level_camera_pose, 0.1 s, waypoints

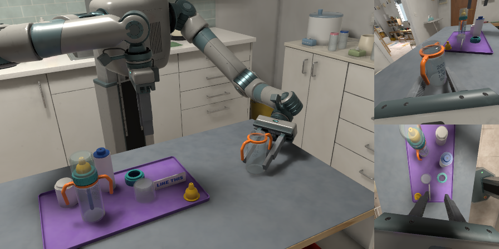R -126 374 783, 1 100 0, -29 0 96, 51. L 185 530 829, -56 41 -72, -79 0 62, 57. Base. Camera 563, -2 43 90, 100 4 0
R469593446501600500471500596051 L546633457444541428421500562057 B500500500

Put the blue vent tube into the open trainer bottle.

R441596441500600500473500596047 L546633457444541428421500561053
